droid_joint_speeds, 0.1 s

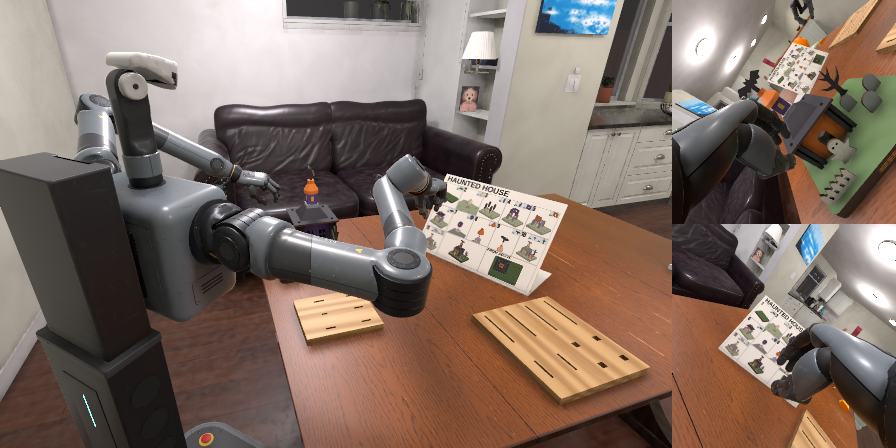R joints 0 86 5 120 45 -58 55, 589 -440 273, 33 -9 -94, 91 -24 34, 23, tips 16 27 124, 25 67 125, 6 66 125, -13 40 66. L joints 118 78 -128 120 126 1 -35, 601 139 192, 40 -19 -90, -44 82 -37, 26, tips 17 -30 123, 26 -72 124, 6 -72 124, -13 -40 66. Torso joints 587. Base. Camera -396 -650 673, 81 42 -42, 46 -89 1

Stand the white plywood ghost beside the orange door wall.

done
